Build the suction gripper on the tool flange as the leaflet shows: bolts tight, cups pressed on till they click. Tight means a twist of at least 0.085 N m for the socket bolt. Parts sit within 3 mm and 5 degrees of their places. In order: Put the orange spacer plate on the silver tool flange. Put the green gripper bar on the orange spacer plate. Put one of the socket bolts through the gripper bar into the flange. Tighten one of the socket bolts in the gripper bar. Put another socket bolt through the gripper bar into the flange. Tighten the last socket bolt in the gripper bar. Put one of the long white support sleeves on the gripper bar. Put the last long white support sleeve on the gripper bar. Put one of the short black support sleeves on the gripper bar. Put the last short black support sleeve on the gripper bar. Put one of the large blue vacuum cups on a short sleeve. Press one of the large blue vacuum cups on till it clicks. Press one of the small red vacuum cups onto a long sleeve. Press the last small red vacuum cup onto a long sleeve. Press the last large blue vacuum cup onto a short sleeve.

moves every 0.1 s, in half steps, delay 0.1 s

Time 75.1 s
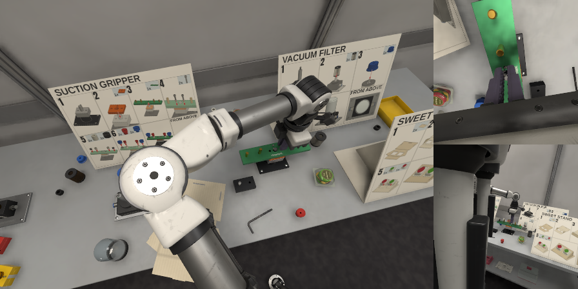C561 R549642324500600501524501403008e475573273

hold
hold
R500502498498500500510
R500502498498500500508
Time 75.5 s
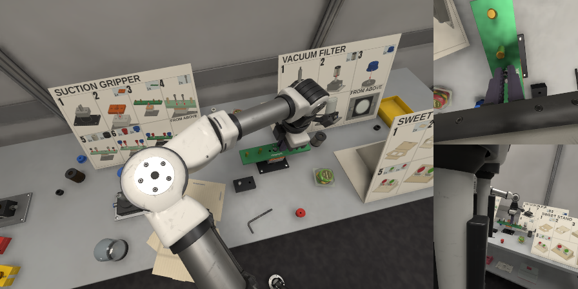C561 R549643324500600501524501403008e475574274

hold
hold
hold
hold
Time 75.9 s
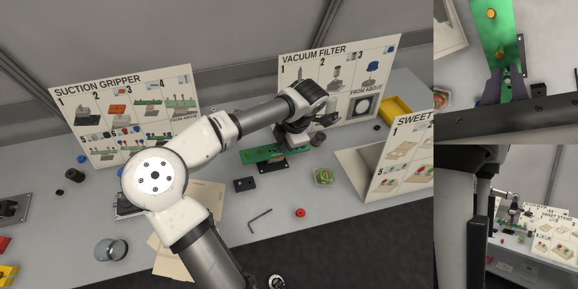C561 R549644324500600500524500403016e475574274

hold
R500498500500496500500
R498498500500496500484
hold
R500498500
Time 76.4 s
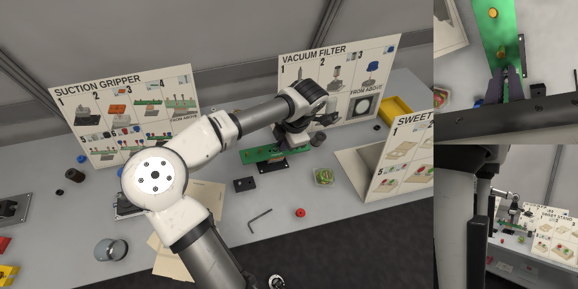C561 R549643324500600500526500404008e475574274

hold
R500500500500526500500
R500500500500574500500
R500500500500610500500e493528503
R500500498500624500500
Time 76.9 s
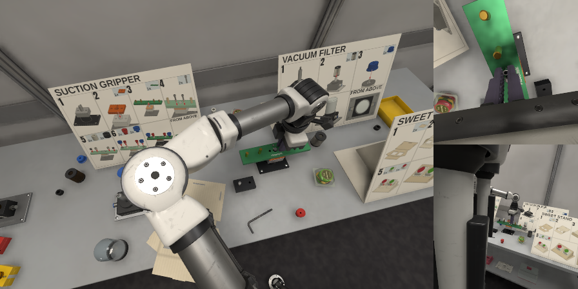C561 R549643324500600500504500400008e475575274

R500498498500626500500
R500498498498628500500
R500500498498628500500
R500500498498626500500
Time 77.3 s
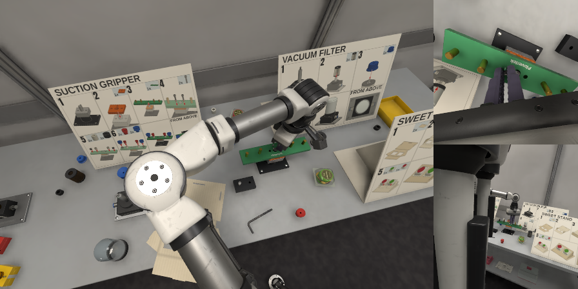C561 R549643324499600501418500443008e473581275

R500500498498626500500
R500500498498626500500e496524503
R500500498498628500500
R500500498498628500500
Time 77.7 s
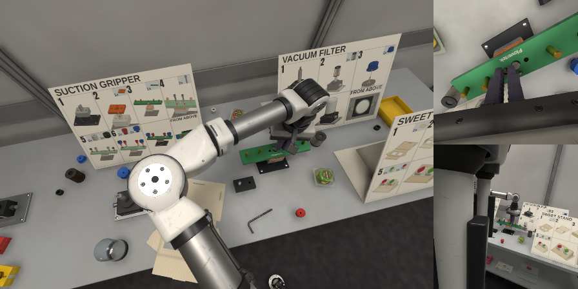C561 R549643324499600501404499528008e473586275

R500500498498626500500
R500500498498626500500
R500500498498626500500
R500498498498626500500
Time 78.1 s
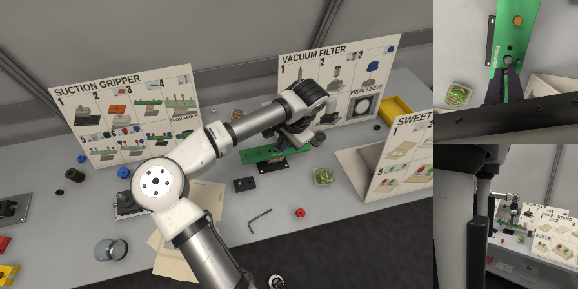C561 R549643324499600501452499588008e473588276

R500498498498628500500e498522502
R500498498498628500500
R500498498498626500500
R500498498498626500500
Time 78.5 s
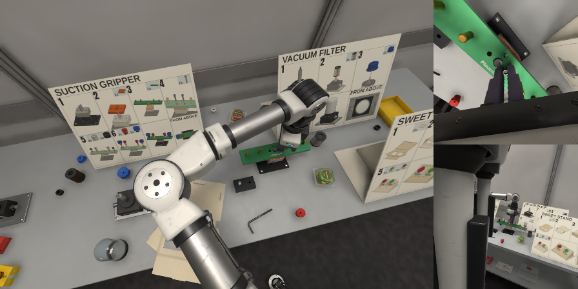C561 R549643324500600501539499592008e472592276

R498500500498628500500
R498500500498628500500
R498500500500626500500
R498500500500626500500
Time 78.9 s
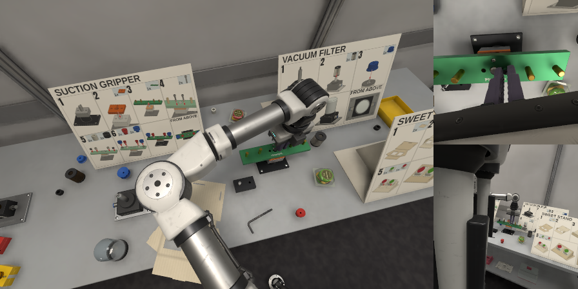C561 R549643324500600500599500516008e472594276

R500500500500626500500
R500500500500628500500e505510503
R500500500500600500510
R500500500500552500508
